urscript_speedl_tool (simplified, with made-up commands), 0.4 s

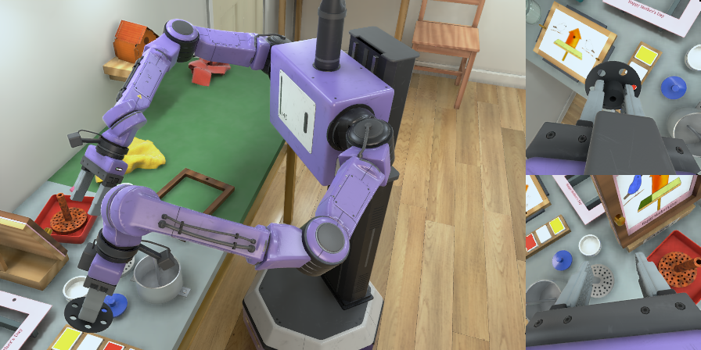R -391 714 777, -44 75 -49, -75 0 66, 62. L -293 695 488, -42 87 -27, -4 28 96, 29. Base. Camera 877, 1 63 78, 100 -1 0

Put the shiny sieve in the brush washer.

right: speedl(in_tool([-0.026, -0.090, 0.033, 0.13, 0.01, -0.14]), a=5)
right: rq_move(87)
left: speedl(in_tool([0.000, 0.000, 0.000, 0.00, 0.00, 0.00]), a=5)
left: rq_move(255)
set_base([0.000, 0.000, 0.000])
